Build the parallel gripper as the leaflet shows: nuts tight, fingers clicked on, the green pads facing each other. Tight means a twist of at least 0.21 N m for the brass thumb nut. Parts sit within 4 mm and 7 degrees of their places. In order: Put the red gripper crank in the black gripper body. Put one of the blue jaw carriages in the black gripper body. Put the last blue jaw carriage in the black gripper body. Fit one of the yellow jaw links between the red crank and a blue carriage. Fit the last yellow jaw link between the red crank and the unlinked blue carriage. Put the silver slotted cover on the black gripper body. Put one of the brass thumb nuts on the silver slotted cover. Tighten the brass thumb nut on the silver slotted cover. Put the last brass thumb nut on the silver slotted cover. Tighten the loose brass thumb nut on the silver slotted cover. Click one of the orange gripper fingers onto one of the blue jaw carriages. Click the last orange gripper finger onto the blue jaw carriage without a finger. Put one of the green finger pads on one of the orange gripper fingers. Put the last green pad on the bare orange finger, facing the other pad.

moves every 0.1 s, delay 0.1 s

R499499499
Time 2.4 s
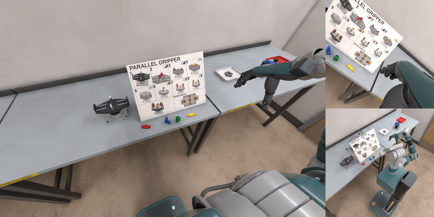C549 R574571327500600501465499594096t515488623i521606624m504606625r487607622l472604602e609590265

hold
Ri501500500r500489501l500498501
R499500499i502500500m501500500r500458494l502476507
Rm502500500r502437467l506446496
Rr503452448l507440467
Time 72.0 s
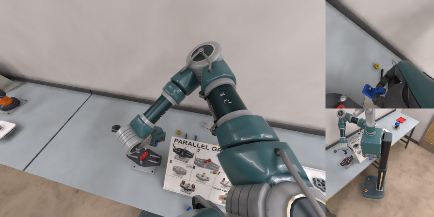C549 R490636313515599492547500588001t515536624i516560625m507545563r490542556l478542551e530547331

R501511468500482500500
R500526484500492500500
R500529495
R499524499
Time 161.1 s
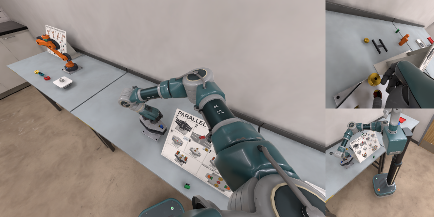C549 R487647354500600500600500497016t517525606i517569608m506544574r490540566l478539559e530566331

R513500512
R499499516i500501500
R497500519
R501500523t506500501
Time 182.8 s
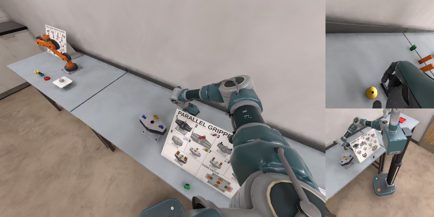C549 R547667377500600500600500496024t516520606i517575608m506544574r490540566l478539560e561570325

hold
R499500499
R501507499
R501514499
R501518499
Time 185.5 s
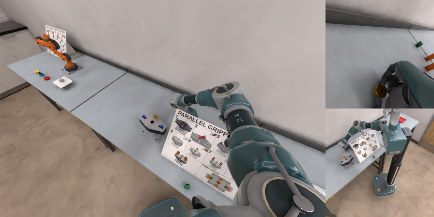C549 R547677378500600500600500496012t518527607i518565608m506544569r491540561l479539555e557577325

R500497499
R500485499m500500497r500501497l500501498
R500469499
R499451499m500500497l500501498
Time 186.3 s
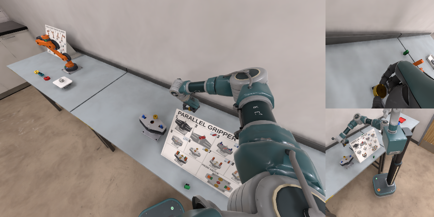C549 R545650377499600500600501496012t518527607i518565609m506545563r490541557l479541552e566563325

R453465494
R442482486
R439492480
R440497472
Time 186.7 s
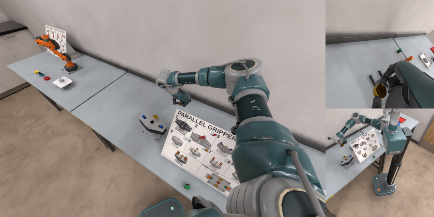C549 R525638374500600500600500496013t518527607i518565609m506546563r490542556l478542551e560557327

R443498466
R445498462
R447499460e463498504
R451499461499500500500e460494503
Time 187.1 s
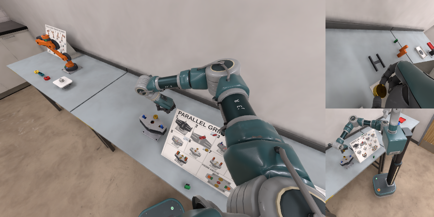C549 R505637364500600500600500496013t518527607i518565609m506546563r490542556l478542551e546558330

R455500464e462497501
R462503469
R469507474e472502498
R481513483e477501498
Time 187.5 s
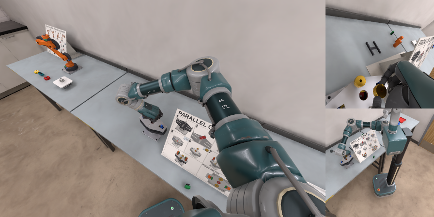C549 R486638350500600500600500496013t518527607i518565609m506546563r490542556l478542551e532557331

R491516492e486502498
R498511497
R500504499
hold
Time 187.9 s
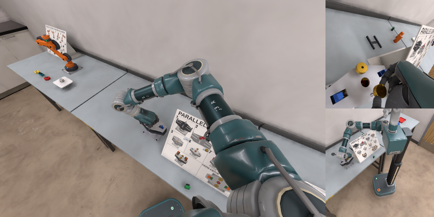C549 R481644346500600500600500496013t518527607i518565609m506546563r490542556l478542551e525559330

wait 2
R498501499
R498503499
R498505498
R499505498
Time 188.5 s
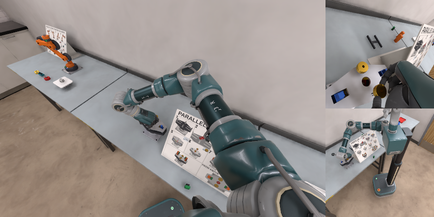C549 R481645346500600500600500496013t518527607i518565609m506546563r490542556l478542551e524560330

R499505498
R500504499
R500504499
R499499499
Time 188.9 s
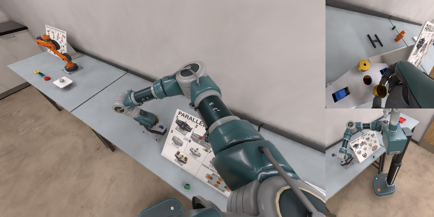C549 R481647346500600500600500496013t518527607i518565609m506546563r490542556l478542551e524561330

hold
hold
hold
hold
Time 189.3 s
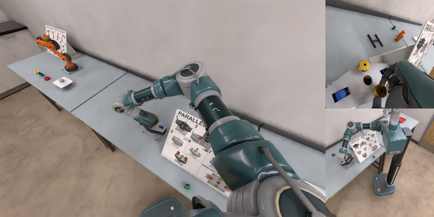C549 R481647346500600500600500496013t518527607i518565609m506546563r490542556l478542551e524561330

hold
hold
R500498498
hold
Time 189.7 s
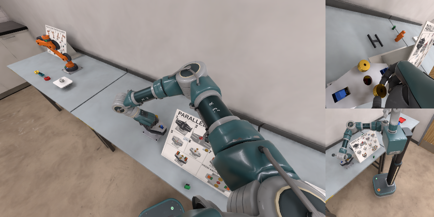C549 R481647346500600500600500496013t518527607i518565609m506546563r490542556l478542551e524561330

R499500498
R500503498
R500505498
R500506499
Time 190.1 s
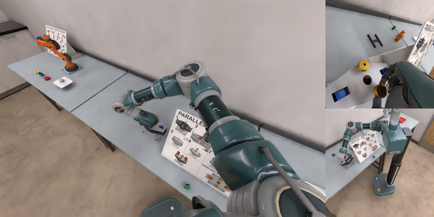C549 R481647346500600500600500496013t518527607i518565609m506546563r490542556l478542551e524561330

R499505499
R499504498
R500499498
R499499498
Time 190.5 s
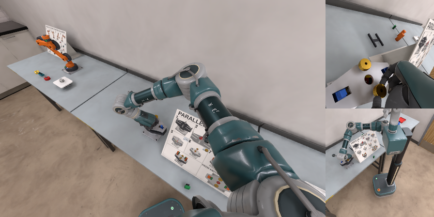C549 R481649346500600500600500496013t518527607i518565609m506546563r490542556l478542551e523562330

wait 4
Rt499507497i501491496r500501500
Rt500503499i501496499
Rt500499500i500501500r500499500
Rr500499500
Rt500498500i500502500
Rt500497500i500502500
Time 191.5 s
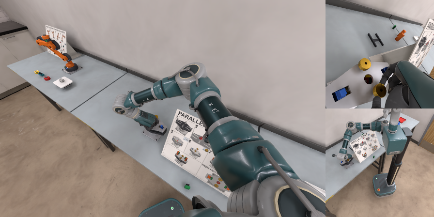C549 R481648346500600500600500496015t519526607i518567609m506546563r490542556l478542551e524562330

Rt499497500i499502500
Rt499499500
Ri499502499m500499504r500499502l500499501
Ri500501499m500498507r500499506l500498505
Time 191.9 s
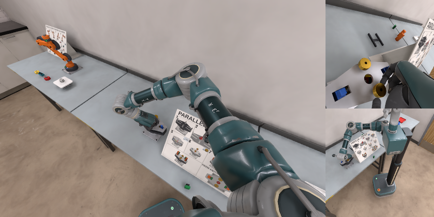C549 R481648346500600500600500496019t518524607i517569609m506546563r490542556l478541551e524562330

R499499499t500501499i500500499m500498507r500499505l500499504
R494498496t499501499m500500506l501498503
R488497492m500500505r500500502l501499504
R487498487r500500502
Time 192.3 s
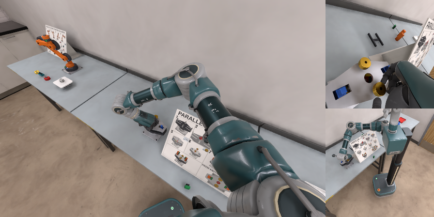C549 R479648345500600500600500496018t517524606i517570608m506544572r490540562l478539556e523562330

R490499484i500497499r500500502
R506499486r500500502l500500501
R523499493i500496499r500500502
R523500504i500499500l500500501
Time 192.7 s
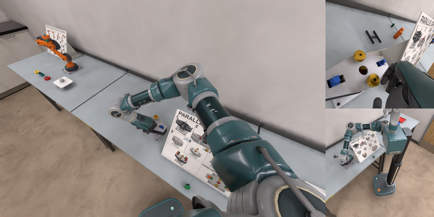C549 R480648340500600500600500496017t517525606i517569608m506543574r490540564l479539559e522562330

R509500513r500500501
R498500517i500501500
R497500520t504500501
R503500522
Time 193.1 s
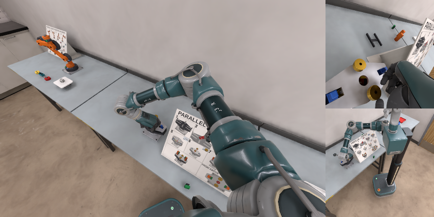C549 R483648345499600499600501497017t512524606i517569608m506543574r490540566l479539559e526561331

R507501521t507501500
R495501513t504502499
R477500503t501501499
R476499492t498500499
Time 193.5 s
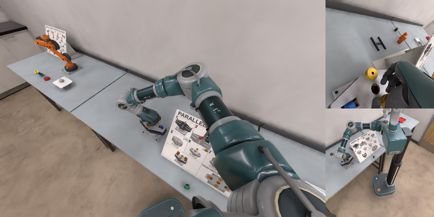C549 R481648351500600499600500496016t519525607i517569608m506543574r490540566l479539559e524562330

R489499485t498500500
R501499481
R501499475
R496499470
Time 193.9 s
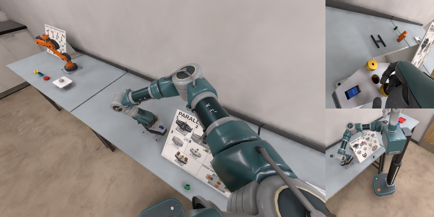C549 R478648349500600501600500496017t517525606i519570607m506543574r490540566l479539559e521562328

R492499475i499495499
R505500485i500494499
R524501495i500498500
R524500506
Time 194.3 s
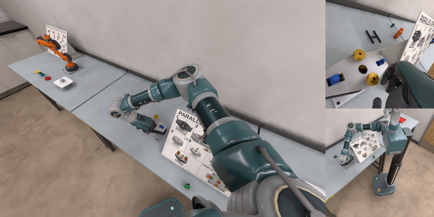C549 R479648340500600500600500497016t517525607i517568608m506543574r490540566l479539559e522563330

R509499513i500501500
R498500517
R497500520
R503500522t506501500
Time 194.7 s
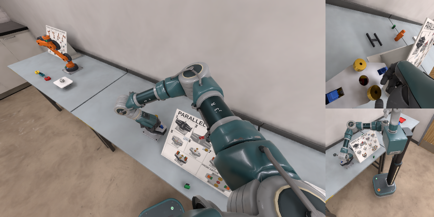C549 R482648345499600499600501497017t513524607i517569608m506543574r490540566l479539559e526562331

R507501520t506501499
R495500512t504502498
R476499503t501501499
R475499492t499500500
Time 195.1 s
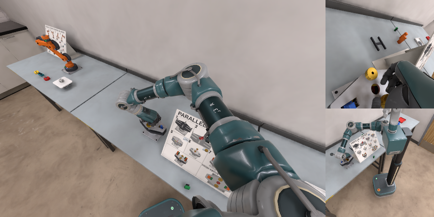C549 R481648351500600499600500496016t519525606i517569608m506543574r490540566l479539559e524562330

R489500485t498500500
R502500481
R502500475t499500500
R496499470
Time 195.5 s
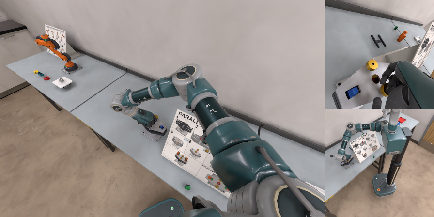C550 R478648347500600500600500496017t517525606i519571608m506543574r490540566l479539559e521563328

R492500473
R505500485i500495499
R523501495
R524500506
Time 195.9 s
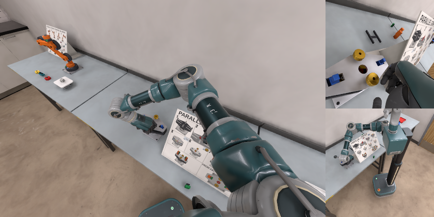C549 R480648340500600500600500497016t517525606i517569608m506543574r490540566l479539559e523563330

R510500513i500501500
R498499517i500501500
R497500520
R502500522t506501500
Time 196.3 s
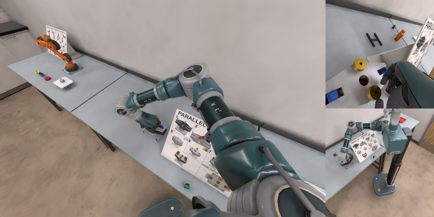C549 R483648345499600499600501497017t512524607i517569608m506543574r490540566l479539559e526562331

R507501520t506501499
R495500513t504502499
R477499503t501501500
R475499492t499500500
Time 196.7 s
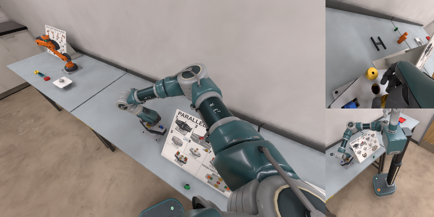C549 R483649351500600499600500496017t519525606i517569608m506543574r490540566l479539559e525563330

R489499484t498500500
R501500481e501498501
R502500476
R496499471
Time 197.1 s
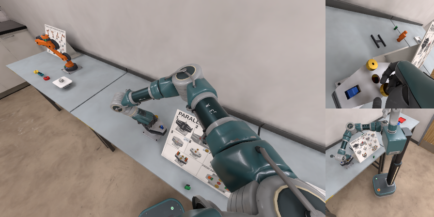C549 R478648347500600500600500496018t517525606i518572608m506543574r490540566l479539559e521562328

R492499475i499495499
R505500485i500494499
R523501495
R524500505i499500500
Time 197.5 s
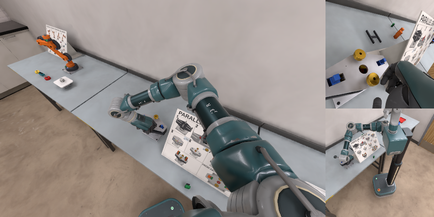C549 R480648341500600500600500497016t517525606i517568608m506543574r490540566l479539559e522562330

R510499512i500501500
R498500517
R497500520
R502500522t506500500
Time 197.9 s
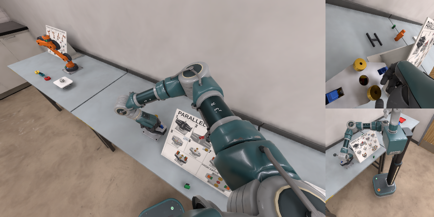C549 R482648345499600499600501497017t512524607i517569608m506543574r490540566l479539559e526562331

R507501520t506501499
R495501513t504502499
R477500504t501501499
R475499492t499500500
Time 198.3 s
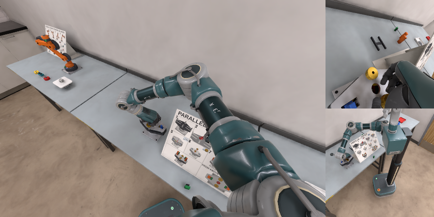C549 R481648351500600499600500496016t519525606i517569608m506543574r490540566l479539559e524562330

R489499484
R501499480
R502499476t499500500
R496499470
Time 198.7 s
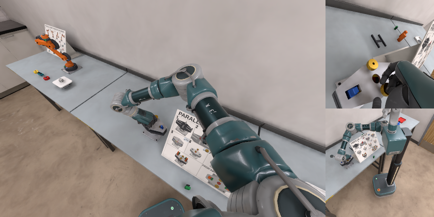C549 R478648348500600501600500496016t518525606i519569607m506543574r490540566l479539559e521562328

R492499474i499496499
R505500485i500495499
R524501495
R524501506
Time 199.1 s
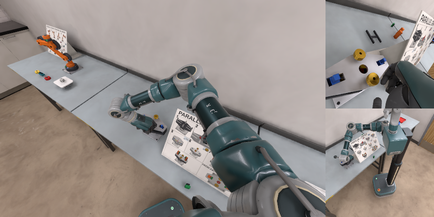C549 R478648341500600500600500497017t517525606i517569608m506543574r490540566l479539559e522563330

R509499513i500501500
R498499517
R497499519
R503500522t506501500
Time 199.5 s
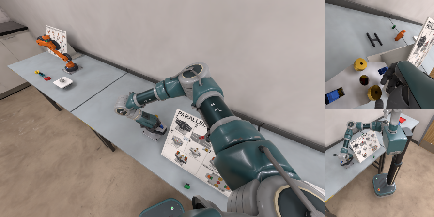C549 R483648345499600499600501497018t512524607i517569608m506543574r490540566l479539559e526562331

R508501520t506502499
R509500512
R503499503
Rt499500500
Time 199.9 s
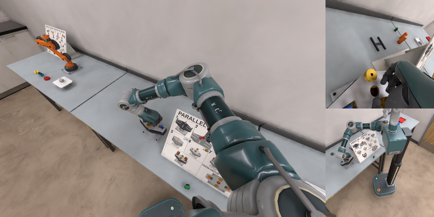C549 R485649351500600499600500496016t519525606i517569608m506543574r490540566l479539559e526562330

hold
hold
Rt499500500
R500500499
hold
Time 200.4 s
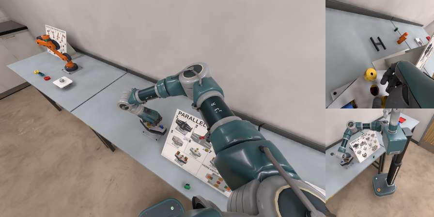C549 R485648351500600500600500496016t518525606i517569608m506543574r490540566l479539559e527562330

hold
R484500499
R471500499
R476500492
R493500485
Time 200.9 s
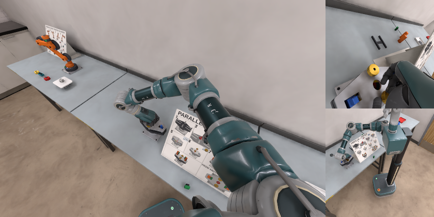C549 R479649352500600499600500496016t517525606i517569608m506543574r490540566l479539559e521563329

R503500480
R502499475
R496499469
R493499471
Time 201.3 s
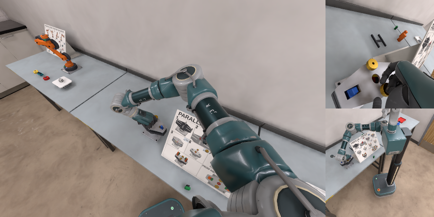C550 R478649346500600500600500497018t517525606i518573608m506543574r490540566l479539559e521563328

R506500484i499494499
R524501497e519494504
R523501508i500499500e517494503
R508499514i500501500
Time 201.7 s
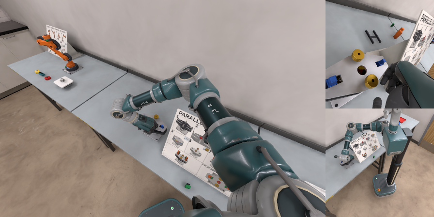C549 R481649340500600500600500497016t517525606i517568608m506543574r490540566l479539559e525562331

R498500516
R498500520
R504501522t505500500
R506501520t505501499
